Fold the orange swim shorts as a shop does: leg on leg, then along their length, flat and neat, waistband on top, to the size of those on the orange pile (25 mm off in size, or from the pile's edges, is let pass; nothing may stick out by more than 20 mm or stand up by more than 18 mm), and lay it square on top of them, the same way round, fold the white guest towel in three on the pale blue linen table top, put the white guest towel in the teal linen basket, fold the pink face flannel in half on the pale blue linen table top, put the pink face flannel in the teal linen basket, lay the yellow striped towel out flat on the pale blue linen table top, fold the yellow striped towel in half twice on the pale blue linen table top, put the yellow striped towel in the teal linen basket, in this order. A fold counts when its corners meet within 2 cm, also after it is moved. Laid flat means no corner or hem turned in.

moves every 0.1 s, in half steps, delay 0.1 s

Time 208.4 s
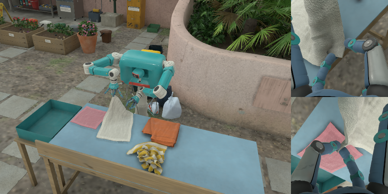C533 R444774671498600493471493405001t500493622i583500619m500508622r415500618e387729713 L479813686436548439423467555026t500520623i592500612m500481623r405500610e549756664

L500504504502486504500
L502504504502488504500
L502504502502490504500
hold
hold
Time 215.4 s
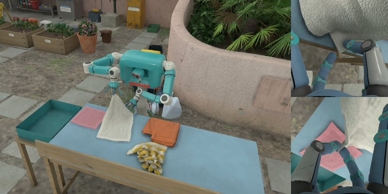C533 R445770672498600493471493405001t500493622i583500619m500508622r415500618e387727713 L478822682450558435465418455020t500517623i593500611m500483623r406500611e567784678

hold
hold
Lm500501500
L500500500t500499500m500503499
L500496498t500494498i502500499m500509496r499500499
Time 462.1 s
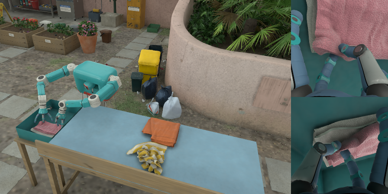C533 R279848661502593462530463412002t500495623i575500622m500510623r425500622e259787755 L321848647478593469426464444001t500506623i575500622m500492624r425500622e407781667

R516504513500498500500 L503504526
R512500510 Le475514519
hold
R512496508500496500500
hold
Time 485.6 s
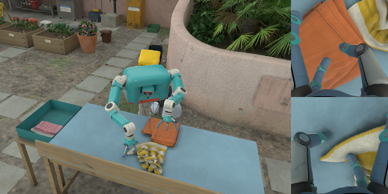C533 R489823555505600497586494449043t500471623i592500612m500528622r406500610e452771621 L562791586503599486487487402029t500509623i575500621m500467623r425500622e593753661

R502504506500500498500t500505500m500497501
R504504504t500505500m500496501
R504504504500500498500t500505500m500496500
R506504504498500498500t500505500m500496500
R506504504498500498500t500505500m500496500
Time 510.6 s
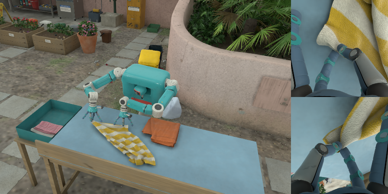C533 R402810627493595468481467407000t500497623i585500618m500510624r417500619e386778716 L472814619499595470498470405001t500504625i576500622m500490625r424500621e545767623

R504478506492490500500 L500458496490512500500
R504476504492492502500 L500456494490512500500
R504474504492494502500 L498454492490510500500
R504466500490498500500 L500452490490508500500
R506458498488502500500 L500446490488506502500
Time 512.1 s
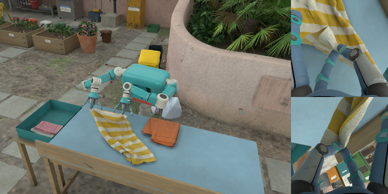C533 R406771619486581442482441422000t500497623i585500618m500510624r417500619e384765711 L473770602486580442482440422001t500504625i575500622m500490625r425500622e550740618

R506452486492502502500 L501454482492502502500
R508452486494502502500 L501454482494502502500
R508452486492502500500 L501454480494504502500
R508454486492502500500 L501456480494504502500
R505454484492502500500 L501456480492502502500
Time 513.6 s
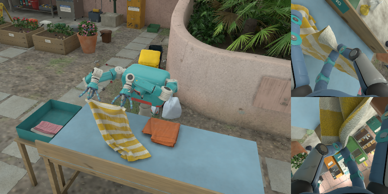C533 R407740603479568430481427435000t500497623i585500618m500511625r417500619e392748696 L473738582478568430481426435001t500504625i575500622m500490625r425500622e555723620

R506486496496500500500 L500490500498502500500
R506492500
L500500508
hold
hold
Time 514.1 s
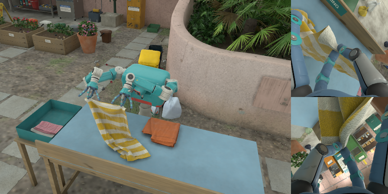C533 R406738602478567429481426436000t500497623i585500618m500511625r417500619e393746695 L473736580478567429480426436001t500504625i575500622m500490625r425500622e556722620

hold
hold
L498502512
hold
L498502512
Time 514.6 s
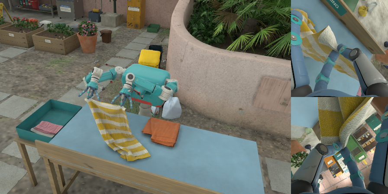C533 R406738602478567429481426436000t500497623i585500618m500511625r417500619e393746695 L473736580478567429481426436001t500504625i575500622m500490625r425500622e556722620

hold
hold
hold
hold
hold
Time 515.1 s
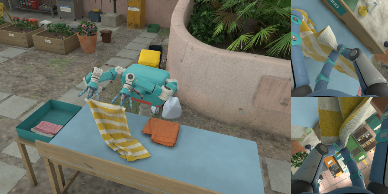C533 R406738602478567429481426436000t500497623i585500618m500511625r417500619e393746695 L473736580478567429480426436001t500504625i575500622m500490625r425500622e555722620

R508496506
R508490506 L500496512
R508482506e523490475 L500486512e474504505
R508472506e523482477 L500476512e474494507
R508464506e525478475 L500468512500502500500e474488507
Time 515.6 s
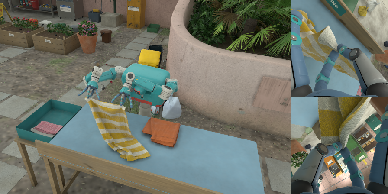C533 R407735602478567429481426436000t500497623i585500618m500511625r417500619e394745694 L473734580478567429480425436001t500504625i575500622m500490625r425500622e555721621

R510460506498498500500e527474475 L498464512e472486507
R510450506e527464475 L498454514e472478507
R510444508e527458475 L499450516e472474509
R512444508e527458475 L497450516500504500500e472474509
R512446506498496500500e527460475 L497454516e472476509
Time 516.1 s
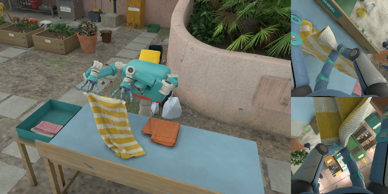C533 R407723602478567429480425436000t500497623i585500618m500511625r417500619e395735694 L473721581478567429481426436001t500504625i575500622m500490625r425500622e555710622

R512454506e525466477 L497460518e472480507
R514452508e525464477 L497460520e472478507
R516450507e525460477 L497458520498506500500e472476507
R516452507e525462477 L497460520e472480507
R518456507496496502500e525466477 L497464522e470482507
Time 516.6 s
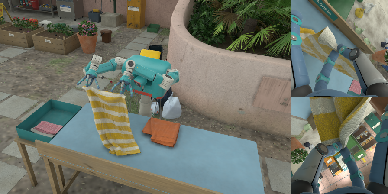C533 R407711602478567429480426436000t500497623i585500618m500511625r417500619e396724694 L473709580478567429481425436001t500504625i575500622m500490625r425500622e555699623

R518456507e525468477 L495464522e470482507
R518452509e525464475 L495462524e468480507
R518450509e525462475 L495460524e470480507
R520452509496494502500e525464475 L495462524498508498500e470480507
R520454509e525464475 L493464524e470480507
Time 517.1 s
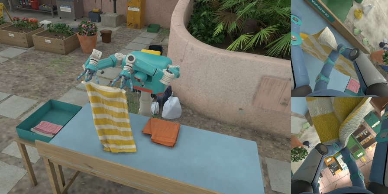C533 R407700602478567429480425436000t500497623i585500618m500511625r417500619e397714694 L473699580478567429481425436001t500504625i575500622m500490625r425500622e555689623

R520450509e525462475 L493460526e470478507
R522446509496494502500e525458475 L493456528e470476507
R522446509e525456475 L493456528e470476507
R522442509e525456475 L493456528e470474507
R524444511e525456475 L493458530e470474507
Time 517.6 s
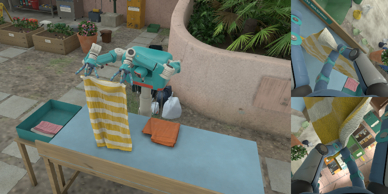C533 R406689601478567429480425436000t500497623i585500618m500511625r417500619e397703694 L473687580478567429480425436001t500504625i575500622m500490625r425500622e555678623

R526444511e525458475 L493456532e470476507
R526444511e525458475 L493456532498510500500e470476507
R526448511494492504500e525462475 L491462532e470480507
R526450511e525466475 L491464532e470482507
R526448511e527464473 L491462534e468482507
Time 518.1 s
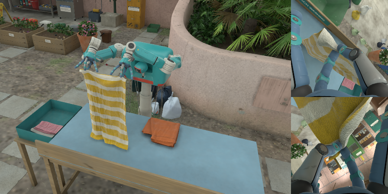C533 R407677602478567429481425436000t500497623i585500618m500511625r417500619e398692693 L473676580478567429481426436001t500504625i575500622m500490625r425500622e555666623

R526446511e527462473 L491460534e468480507
R528448511e525462475 L491462534e468480507
R528452513e525466477 L491468536e470484505
R528460513e525474477 L489476536496512498500e470490505
R530468511 L489484536
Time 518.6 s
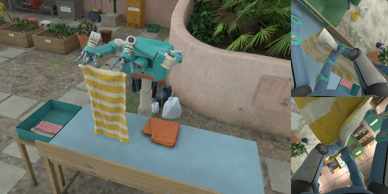C533 R406668602478567429480426436000t500497623i585500618m500511625r417500619e399683693 L473666580478567429481426436001t500504625i575500622m500490625r425500622e555657623

L491492536
R530480513 L491496536
hold
hold
hold
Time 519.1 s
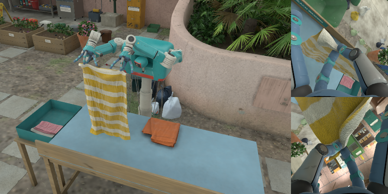C533 R406667601478567429480426436000t500497623i585500618m500510625r417500619e399681692 L473665580478567429480426436001t500504625i575500622m500490625r425500622e555655623

hold
hold
hold
hold
hold
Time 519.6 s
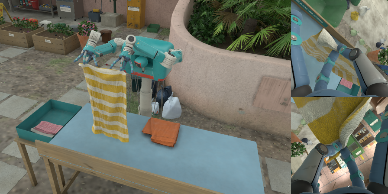C533 R406667601478567429480426436000t500497623i585500618m500510625r417500619e399681692 L473665580478567429480425436001t500504625i575500622m500490625r425500622e555655623

hold
hold
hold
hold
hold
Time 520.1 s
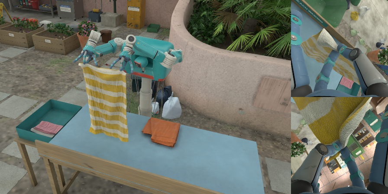C533 R406667601478567429480426436000t500497623i585500618m500510625r417500619e399681692 L473665580478567429480425436001t500504625i575500622m500490625r425500622e555655623

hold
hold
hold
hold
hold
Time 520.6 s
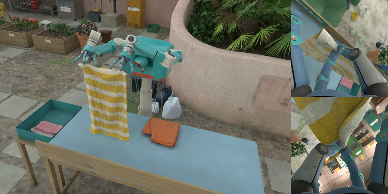C533 R406667601478567429480426436000t500497623i585500618m500510625r417500619e399681692 L473665580478567429480425436001t500504625i575500622m500490625r425500622e555655623

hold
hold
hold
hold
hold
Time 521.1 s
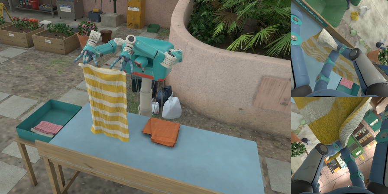C533 R406667601478567429480426436000t500497623i585500618m500510625r417500619e399681692 L473665580478567429480425436001t500504625i575500622m500490625r425500622e555655623

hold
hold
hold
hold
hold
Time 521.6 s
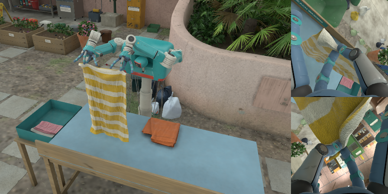C533 R406667601478567429480426436000t500497623i585500618m500510625r417500619e399681692 L473665580478567429480425436001t500504625i575500622m500490625r425500622e555655623

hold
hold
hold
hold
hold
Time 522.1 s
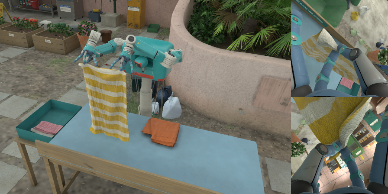C533 R406666601478567429480426436000t500497623i585500618m500510625r417500619e399681692 L473665580478567429480425436001t500504625i575500622m500490625r425500622e555655623

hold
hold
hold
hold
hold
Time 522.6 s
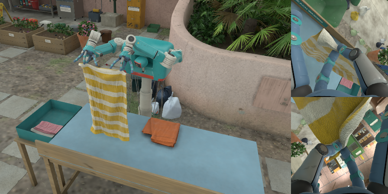C533 R406666601478567429480426436000t500497623i585500618m500510625r417500619e399681692 L473665580478567429480425436001t500504625i575500622m500490625r425500622e555655623

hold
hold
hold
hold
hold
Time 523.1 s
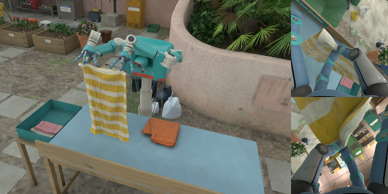C533 R406666601478567429480426436000t500497623i585500618m500510625r417500619e399681692 L473665580478567429480425436001t500504625i575500622m500490625r425500622e555655623

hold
B501500500
B510500500
B524500500
B533500500
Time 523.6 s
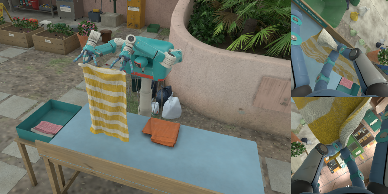C533 R406666600478567429480425436000t500497623i585500618m500511625r417500619e398681691 L472664579478566428480425437001t500504625i575500622m500490625r425500622e554655621

B533500500
L491500534498510500500 B524500500
hold
hold
R523484517
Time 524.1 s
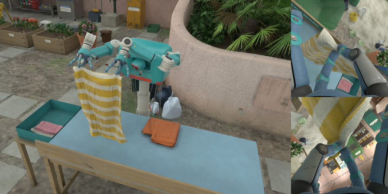C533 R402666588478567429481425436000t500497623i585500618m500510625r417500619e393681679 L468665567477567429480425436001t500504625i575500622m500490625r425500622e549655609

R508494504 L483504519
R480510491500498496500 L476512485502498498500
R462522487504504494500 L477512473504492498500
R472516495504504494500 L495506480504492500500
R494504506502504496500 L512498498
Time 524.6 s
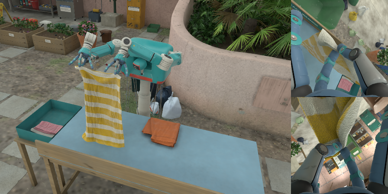C533 R401666587479566428482425436000t500497623i585500618m500510625r417500619e393682679 L465666566478567429479426436001t500504625i575500622m500490625r425500622e545655611

R510496514
R510496514
R498500508 L496502510
hold
R488506496 L486506496
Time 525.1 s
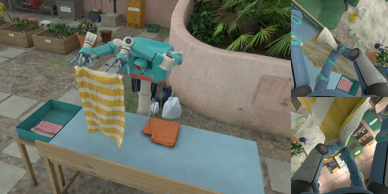C533 R402666588478567429481425436000t500497623i585500618m500510625r417500619e393682679 L468665567478567429481426436001t500504625i575500622m500490625r425500622e546655610

R496502496496500500500 L494502498498500500500
R504498498494500500500 L502500500494500502500
R504498498494500500500 L502500498494500502500
R498498490494498500500 L496500492494500502500
R489504482492498502500 L488504486494500502500
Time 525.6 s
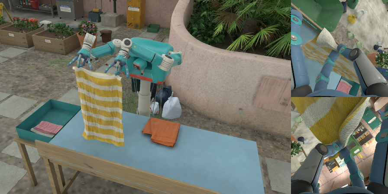C533 R401666585478564427481423439000t500497623i585500618m500511625r417500619e393682679 L467665564477564427481423439001t500504625i575500622m500490625r425500622e546656610

R485506480490500502500 L483506483494500502500
R487504478490500500500 L485506480492500502500
R493500478490500500500 L491504480490500502500
R495498478488498502500 L493502480488500502500
R495498476486498504500t500522483 L491504478488500504500
